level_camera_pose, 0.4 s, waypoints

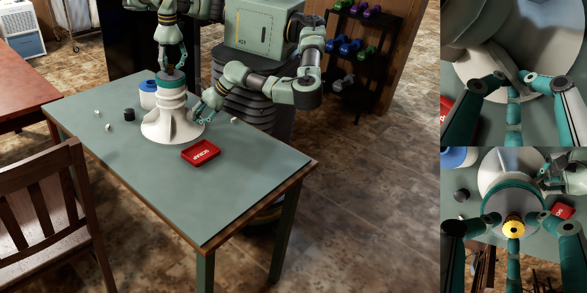R -157 533 1159, 0 100 0, 61 0 -80, 36, tips 0 -26 146, 22 13 147, -23 13 147. L -66 747 1153, -58 82 -1, -2 0 100, 0, tips 0 14 145, 5 -2 145, -4 -2 145. Base. Camera 1550, 2 61 80, 100 -3 0
R461633540500600500561500420036t500500500i500500500m500500500 L484687538442582499498500600000t500500500i500500500m500500500 B500500500

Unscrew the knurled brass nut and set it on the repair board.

R461633540500600500494500400022t500507501i493496500m507496500 L484688538443582499498500600049t500467475i462521457m538522455
